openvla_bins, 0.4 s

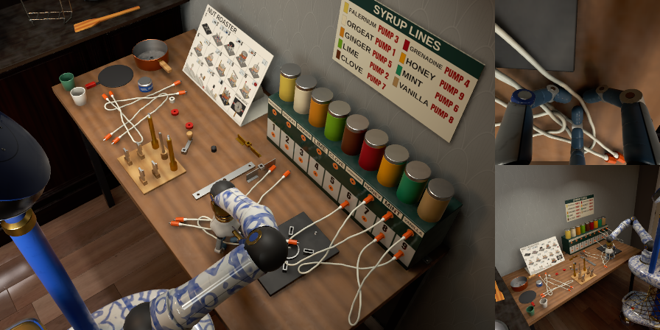R -65 243 1537, 0 66 75, -99 10 -8, 20, tips 0 -18 133, 16 9 133, -16 9 133. Base. Camera 1324, 0 -65 -76

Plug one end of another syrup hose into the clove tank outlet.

128 128 128 128 128 128 15 128 132 128 123 125 128 132 126 128 128 128 128
